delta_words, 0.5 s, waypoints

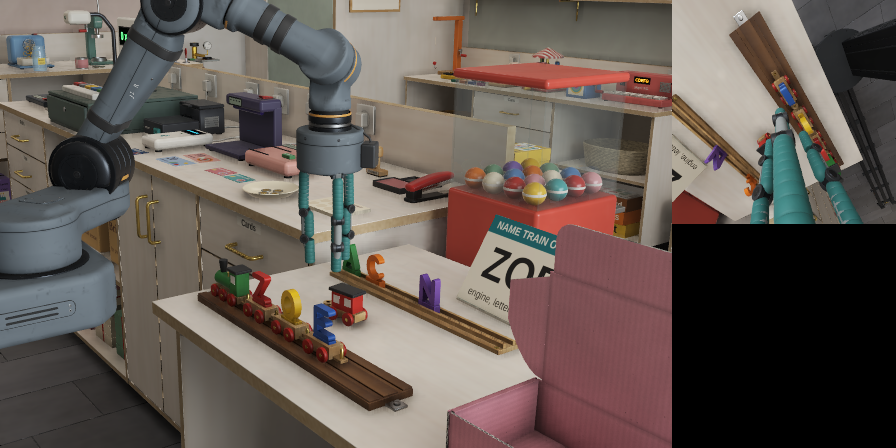R -5 411 1249, 1 100 1, -69 2 -72, 49. Base. Camera 572, 0 28 96, 100 -1 0

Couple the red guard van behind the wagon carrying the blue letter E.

R right 30 down 25 away 115 ccw 26 open 7 B500500500
